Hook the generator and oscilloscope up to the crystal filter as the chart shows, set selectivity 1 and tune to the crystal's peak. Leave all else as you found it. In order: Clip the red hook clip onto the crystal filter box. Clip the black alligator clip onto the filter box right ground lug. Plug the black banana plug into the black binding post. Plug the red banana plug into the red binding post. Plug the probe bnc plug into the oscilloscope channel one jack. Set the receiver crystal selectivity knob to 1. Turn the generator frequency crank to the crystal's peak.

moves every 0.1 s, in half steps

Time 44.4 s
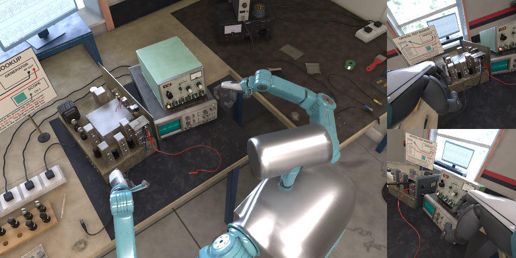C553 R518778495459589480429483568017t517525607i517569608m506544574e620771478 L427778401518589541571517431011t517472606i518435607m506457574e448772300

B491438499
B492442499
B493447499
B494454499
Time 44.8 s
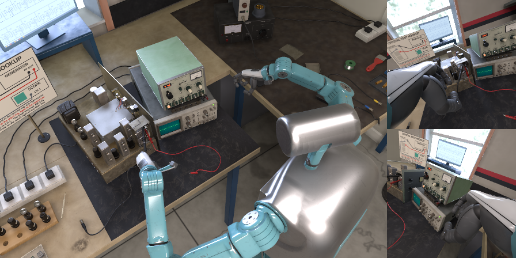C553 R540778512459589480429483569017t517525607i517569608m506544574e642771494 L449778419518589541570517431011t517472606i518435607m506457574e469772317

B495463499
B496473499
B497485500
hold
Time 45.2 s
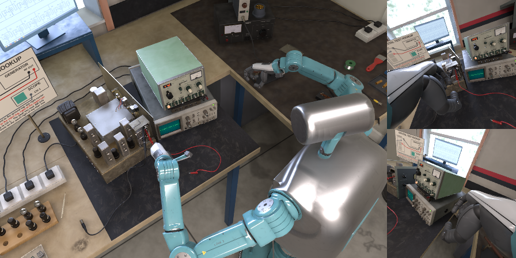C553 R551778520459589480430483569017t517525607i517569608m506544574e653771502 L459778427518590541570517431011t517472606i518435607m506457574e480772325

hold
hold
hold
hold
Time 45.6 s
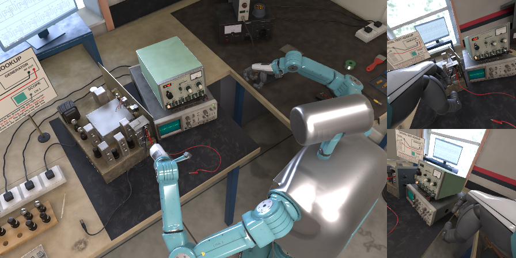C553 R550778520459589481429483569017t517525607i517569608m506544574e652771502 L458778426518589541570517431011t517472606i518435607m506457574e479772325

hold
R498500498
hold
hold
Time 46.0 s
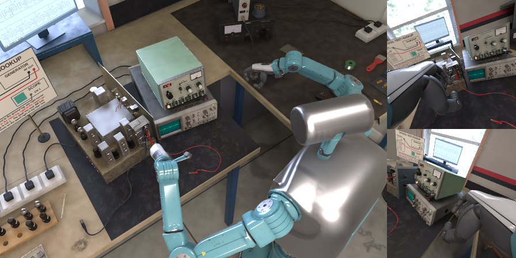C553 R550778519459589481429483569017t517525607i517569608m506544574e652771502 L458778426518589541570517431011t517472606i518435607m506457574e479772325

hold
R522508496496496500500i500498500
R548516494492492501500t500501499i500498499
R575524490486488499500t500503499i500496499m500500498
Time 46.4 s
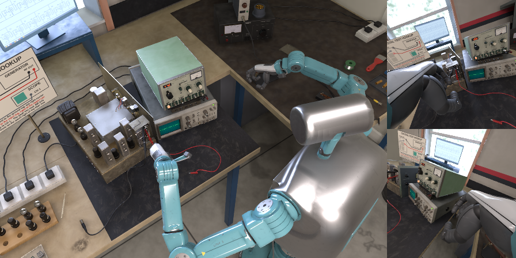C553 R555780519460589477428485567015t517525606i517568608m506544574e658770500 L458778426518589541570517431011t517472606i518435607m506457574e479772325

R591528487482484499500t500501500i500499500m499500500
R587528487484484499500t500502499i500497499m500500499
R575524488486486501500t500500501i500501500m500500501
R567522487486486501500e552362472 Le500500500
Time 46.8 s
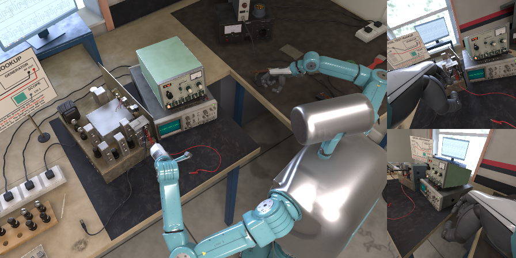C553 R573785515463585463421492560012t517527606i517566607m506544573e677753493 L459778426518589541570517431011t517472606i518435607m506457574e479772325

R571522488486488499500e530370472
R582524494484488499500e522414470
R592528491482486499500e526456468
R599532488482484499500
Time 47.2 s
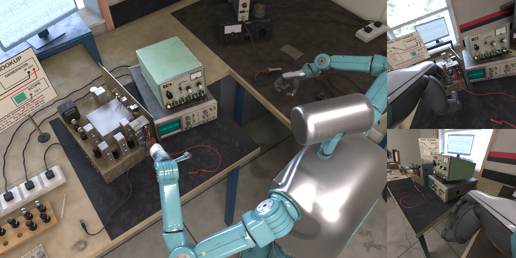C553 R590791513467581451415498553013t517527607i517567607m506544574e683733487 L458778426518589541570517431011t517472606i518435607m506457574e479772325

R601532486482484501500t500500499e526496472
R601534484484484501500e526508474
R601536484488486499500e526514474
R603538486492486497500e524512474
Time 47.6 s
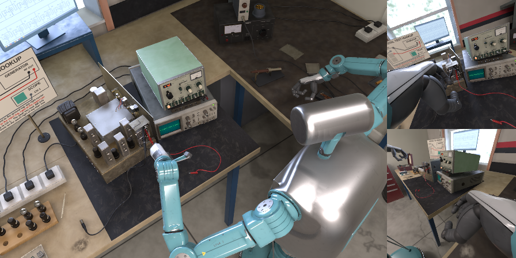C553 R612798510472575440411503545013t517527606i517567607m506544574e689733480 L459778426518589541570517431011t517472606i518435607m506457574e479772325

R603540486496490496500e522510474
R601542488500492496500e524510470
R602542490506494496500e526518468
R602542492510498495500e527522464
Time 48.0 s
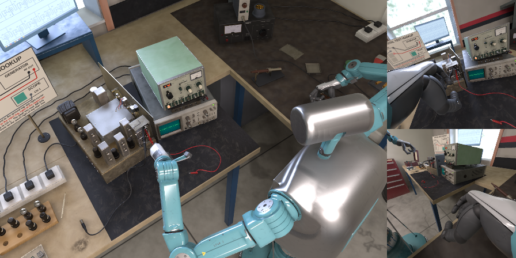C553 R634806507477576439409504540013t517527606i517567607m506544574e695736474 L459778426518589541570517431011t517472606i518435607m506457574e479772325

R602544492512500495500e529526458
R600544492514502495500e528530454
R600544494516502495500e526536452
R600544494516502495500e521540460
